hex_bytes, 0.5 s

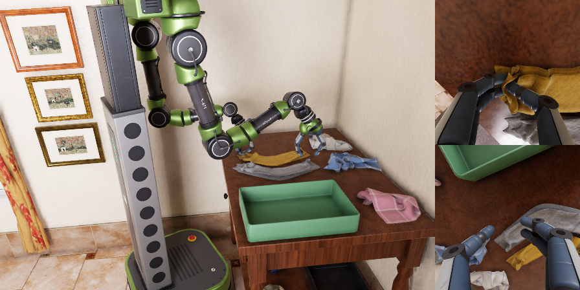R 346 639 1210, 0 100 0, -98 0 19, 43, tips 0 -31 145, 12 30 147, -12 30 146. L 94 766 1477, 0 100 0, 87 0 -49, 0, tips 0 5 140, 12 -9 144, -12 -8 144. Base. Camera 1542, -2 43 90, 100 5 0

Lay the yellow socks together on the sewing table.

800800800800800800A7E8008008008008008008008008008077EB71395580A7E3FFF800800800800800800800800800800800800
